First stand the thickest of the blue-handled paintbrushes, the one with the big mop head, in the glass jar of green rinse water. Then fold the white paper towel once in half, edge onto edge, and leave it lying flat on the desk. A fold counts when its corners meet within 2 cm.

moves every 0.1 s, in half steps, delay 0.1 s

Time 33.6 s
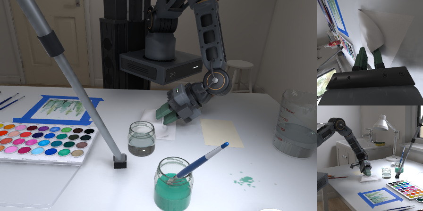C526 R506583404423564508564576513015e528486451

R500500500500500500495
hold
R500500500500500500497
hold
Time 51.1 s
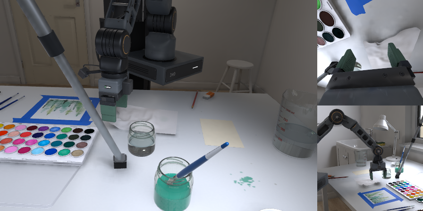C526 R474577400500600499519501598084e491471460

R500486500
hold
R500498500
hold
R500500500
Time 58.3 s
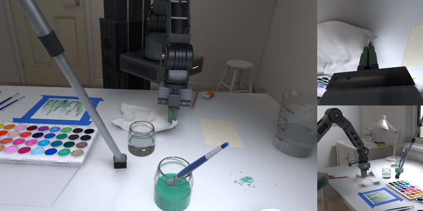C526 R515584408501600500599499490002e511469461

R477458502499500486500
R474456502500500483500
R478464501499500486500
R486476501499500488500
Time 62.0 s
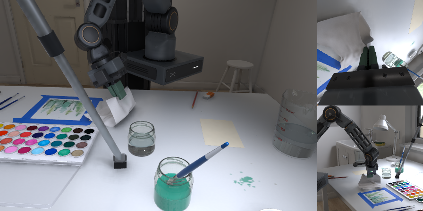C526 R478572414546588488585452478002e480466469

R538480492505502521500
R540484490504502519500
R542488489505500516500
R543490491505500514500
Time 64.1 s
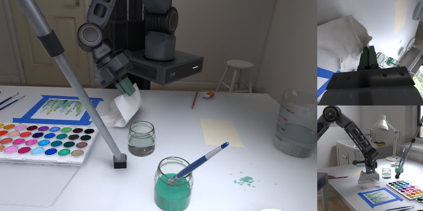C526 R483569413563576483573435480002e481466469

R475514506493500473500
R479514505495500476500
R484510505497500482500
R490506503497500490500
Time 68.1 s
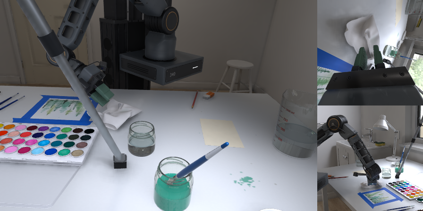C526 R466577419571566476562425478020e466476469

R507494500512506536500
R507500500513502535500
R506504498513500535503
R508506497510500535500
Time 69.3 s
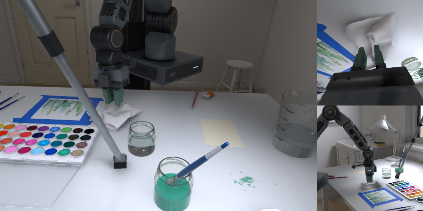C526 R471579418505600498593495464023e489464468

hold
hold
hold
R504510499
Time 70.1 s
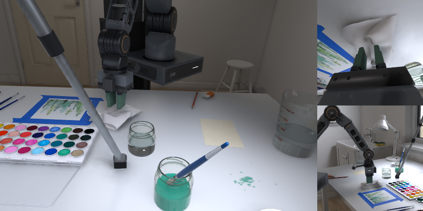C526 R472582418500600500593500464023e489465467

R502500499501500502500
hold
hold
hold
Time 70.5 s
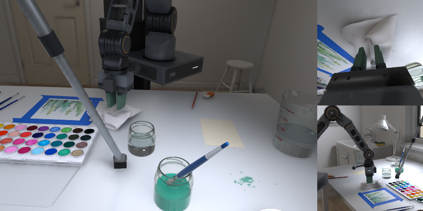C526 R472582417500600500593500464023e490466466

hold
R498510501492500496500
R500520500485500493500
R500514500489500495500
R500504500496500498500
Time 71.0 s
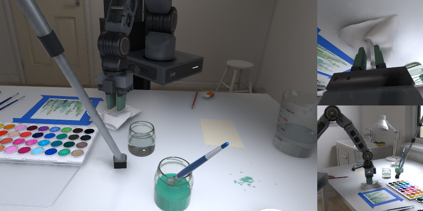C526 R472584418503600494593495465023e488466466

hold
hold
R500500500
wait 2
R499506496506500498500
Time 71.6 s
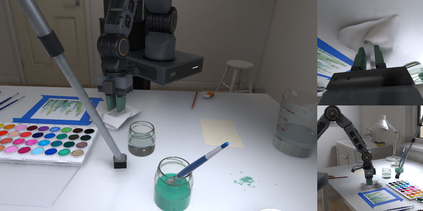C526 R472585418503600493593495465023e488466466

R496512491510500497500
R497510492508500497500
R499504498
hold
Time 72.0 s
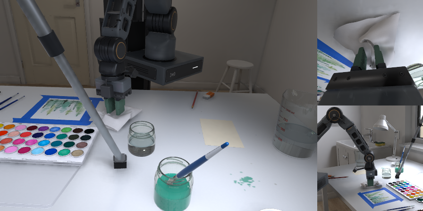C526 R471586416505600498593494464023e487468464

hold
hold
R502504499502500506500
R502510499505500511500
R502508499504500509500
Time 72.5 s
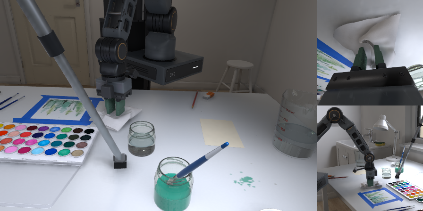C526 R472587416502600499593498464023e487469463

hold
R500498500500500500497
R500500500500500500496
R500500500
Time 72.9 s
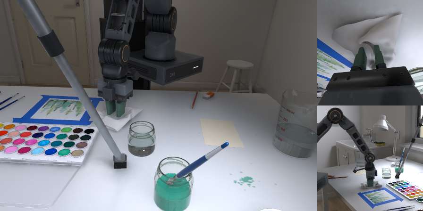C526 R471588416500600501593501464019e488470462

R501500502500500500503
hold
hold
hold
hold
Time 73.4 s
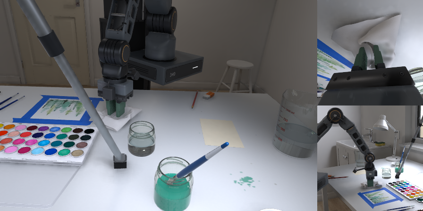C526 R472588416500600501593501464022e488469462

hold
R499500498496500495500
R499502498496500491497
hold
hold
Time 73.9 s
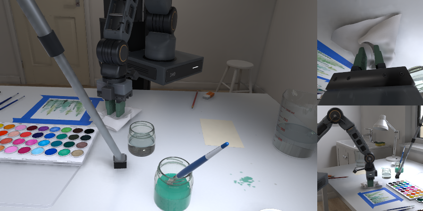C526 R471588416504600499593496464022e487470463

R500500500500500500497
hold
R500500500500500500497
hold
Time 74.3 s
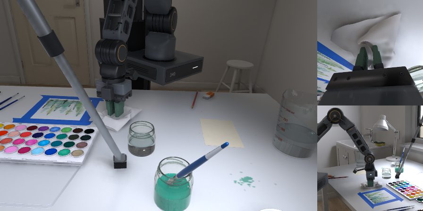C526 R471588416504600499593496464016e487470463

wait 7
R500500500500500500497
R500500500500500500496
R501500502500500500508
hold
R500500500500500500497
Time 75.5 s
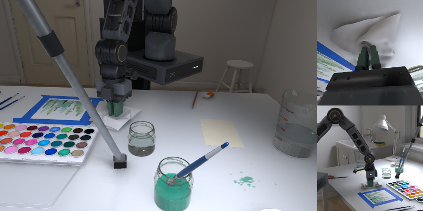C526 R472588416504600499593496464008e487470463

hold
R500500500500500500497
R500500500
hold
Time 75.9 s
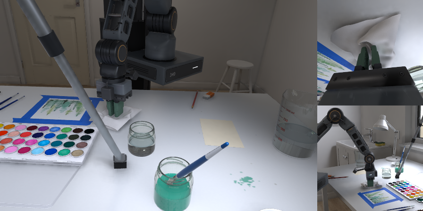C526 R472588416504600499593496464010e487470463

R500500500500500500497
R500500500500500500497
hold
hold
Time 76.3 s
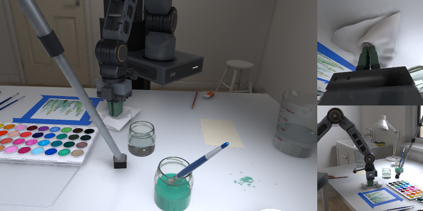C526 R472588416504600499593496464006e487470463

R500500500500500500508
R500500500500500500497
R500500500500500500497
hold
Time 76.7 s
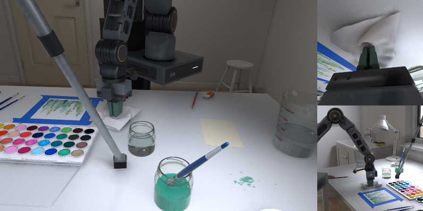C526 R472588416504600499593496464004e487470463

hold
hold
hold
hold
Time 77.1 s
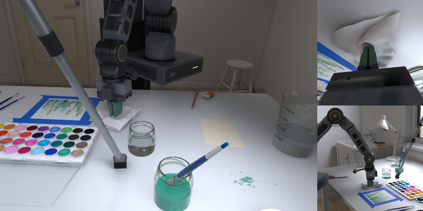C526 R472588416504600499593496464002e487470463

R500500500500500500508
hold
hold
R500488500497500492505
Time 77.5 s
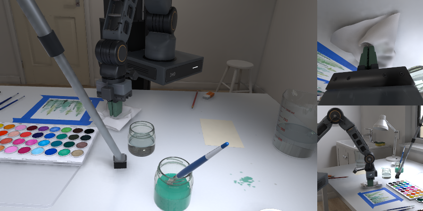C526 R472588416504600499593496464002e487470463

R500478500494500482500
R498474501491500474500
R500476500489500468500
R502476499487500465500
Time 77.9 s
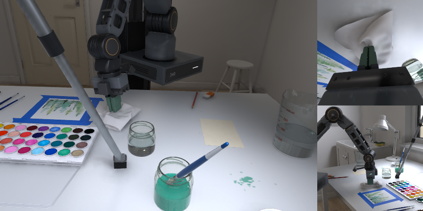C526 R472584416518598494592481465002e485468465

R502478499487500465500
R502480499487500465500
R502484499487500462500
R502488499487498462500
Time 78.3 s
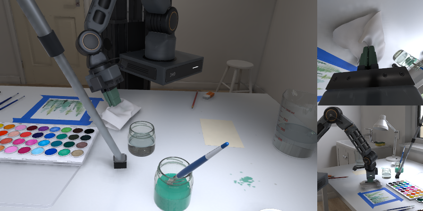C526 R472579416543589484583454468002e479468468

R502492499486500463500
R503492500486500463500
R503492500487500465500
R502494499489500468500
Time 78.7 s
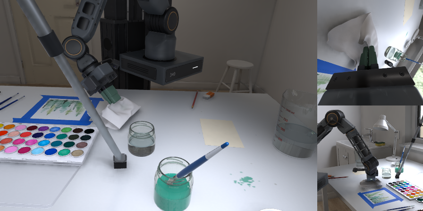C526 R472577416566571475567430475002e471473468

R500494500492500472500
R501496502493500478500
R503498500495500486500
R500500500497500492500
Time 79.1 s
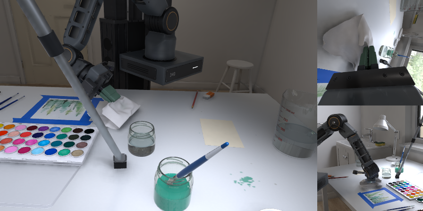C526 R473576416578555471551417480002e465479467

hold
R500500500
hold
hold
hold
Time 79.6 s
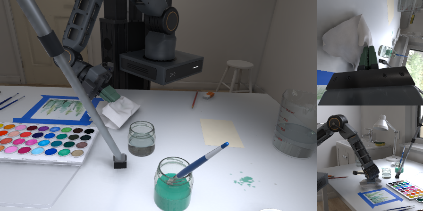C526 R473576416579554470550416480002e465479467

R503496500497500492500
R504494499494500485500
R506492498492500476500
R508490497490500470500
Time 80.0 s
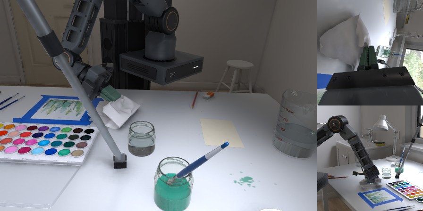C526 R473575416583547469544412483002e464481466

R506488498489500468500
R506488498488500469500
R506490498490500473500
R506492498492500479500
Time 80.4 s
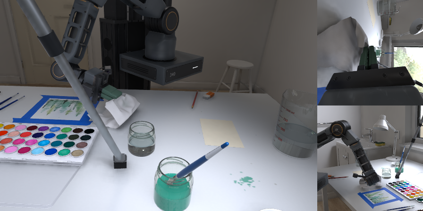C526 R475572415591524466522403491002e460488464

R504494499494500485500
R503496500496500488500
hold
hold
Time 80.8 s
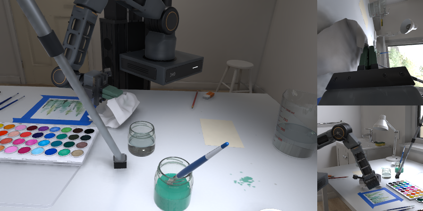C526 R475571415593512465511401495002e458492463

hold
R512498496
R523496491
R527496490
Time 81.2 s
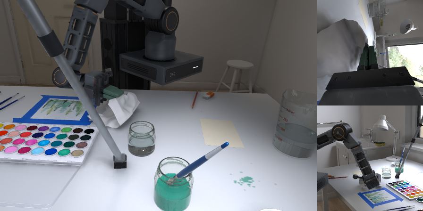C526 R477571414593512465511401495002e459492463

R526496491
R526496491
R524496492
R521496492
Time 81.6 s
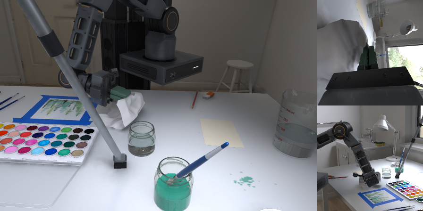C526 R483570412593512465511401495002e463490461

R520496493
R512498496
hold
hold
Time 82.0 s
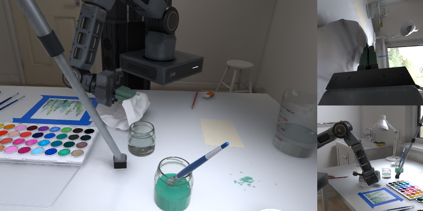C526 R486569411593512465511401495002e464489460

hold
R504496499503498508500
R509492499506498518500
R513490501507498527500
R513490501511496532500
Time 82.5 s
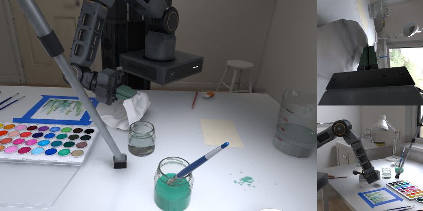C526 R487569410592519466518402493002e466486461

R514490499512496533500
R517488500510496535500
R516488501510496535500
R516490501510496535500
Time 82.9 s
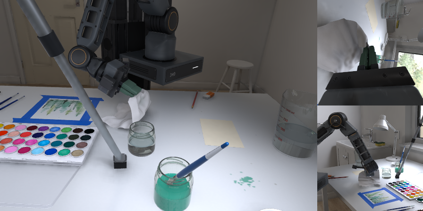C526 R490566411585544471541410486002e474475464

R517494500510496535500
R520496500510494535500
R521502502510494535500
R521506502510494535500
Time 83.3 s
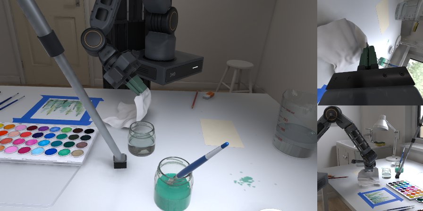C526 R495565411570569480566428481002e485465469

R521506502508494534500
R522506503508494534500
R522506503509494536500
R522508503509494536500
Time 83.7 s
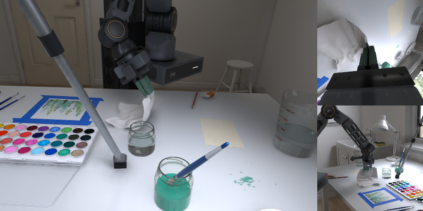C526 R499567411550586488583449480002e493461471

R524512502508494534500
R525518504508494534500
R528524504506492535500
R528528504506492535500
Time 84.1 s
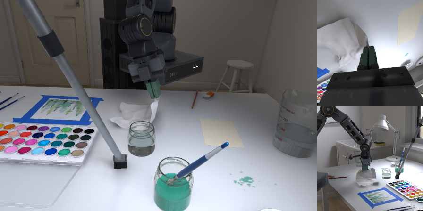C526 R504569412529596495594471481002e499460471

R528530504505494534500
R528532504504494532500
R525532504504494529500
R521530502503494525500
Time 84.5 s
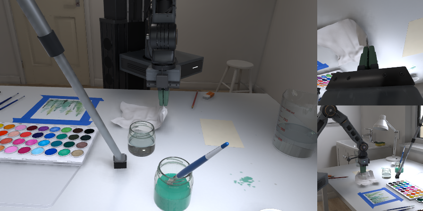C526 R510576413504600500599496486002e508462468

R516524501501496519500
R511518502499498513500
hold
R500502500501500502500
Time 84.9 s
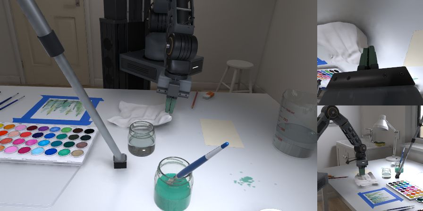C526 R514581413489599501599511489002e513465464

R500500500
hold
hold
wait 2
R510506500500500507500
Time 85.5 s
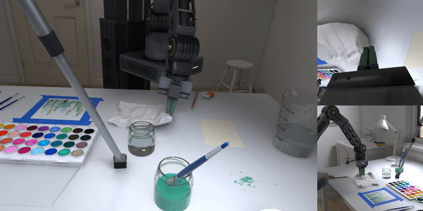C526 R514582413488599501599512489002e514466464

R519512499501500512500
R516514498501500512500
R502514499500500507500
R490514500
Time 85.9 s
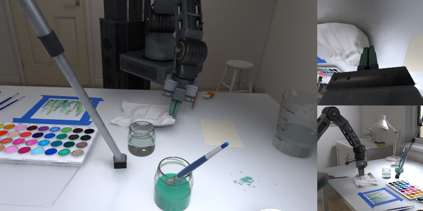C526 R517584413482598502598518489002e517468462

R484516502501500502500
R481514504
R484510502
R490506500
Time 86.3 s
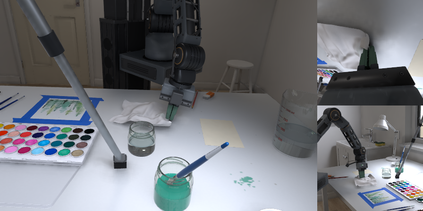C526 R514587413480598503597520490002e516469460

hold
hold
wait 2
R500498500500500500510
hold
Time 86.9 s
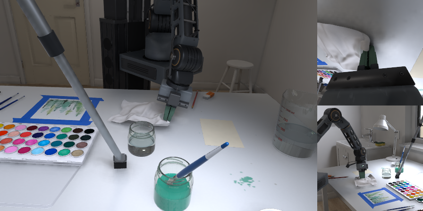C526 R512588413480598503597520490002e515470460

hold
hold
hold
hold
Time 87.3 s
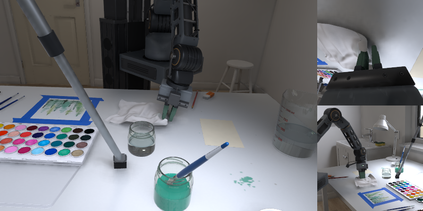C526 R512587413480598503597520490012e515470460

R500490500499500498500
R503472498498500494500
R503456498500502490500
R503454498499504488500
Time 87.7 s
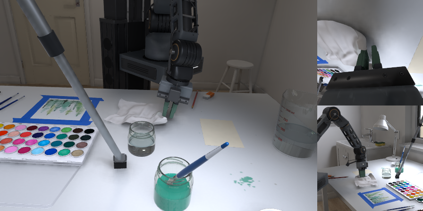C526 R513583413483599502598517489012e515468462

R502464499499510491500
R498480501499522496500
R494492502498538497500
R491496501498550497500
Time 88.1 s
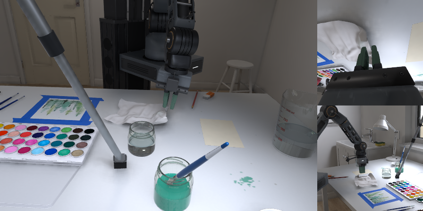C526 R512577413489599502595511472012e512463467

R490496503496556498500
R491494501495558496500
R490494503496560495500
R490494503496560495500
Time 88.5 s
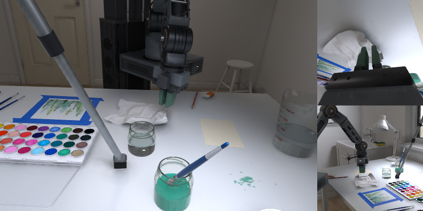C526 R510576413493600503574507434012e510462467

R490494503496560498500
R490494503496560498500
R490494503498558497500
R492494503496556495500
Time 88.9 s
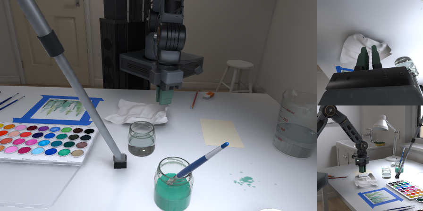C526 R508574414496600503543504410012e509462468

R492496503496552498500
R492496503496546498500
R494496502498538497500
R496496501499530498500
